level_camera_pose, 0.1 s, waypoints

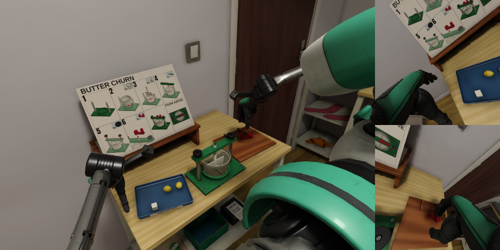R 202 461 743, -1 100 -1, -17 1 99, 37, tips 15 21 124, 24 73 125, 6 73 125, -10 40 66, -22 39 60. L -240 476 412, 0 100 0, 60 0 -80, 96, tips 15 12 123, 21 -106 124, 4 -106 125, -13 -107 122, -28 -104 102. Base. Camera 601, -4 52 85, 100 8 0
R551615436499600499483501599037t500500500i500500500m500500500r500500500l500500500 L440619353500600500560500420096t500500500i500500500m500500500r500500500l500500500 B500500500

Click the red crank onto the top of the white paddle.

R558625446499600499477501597038r500501499 L440619353500600500559500419096
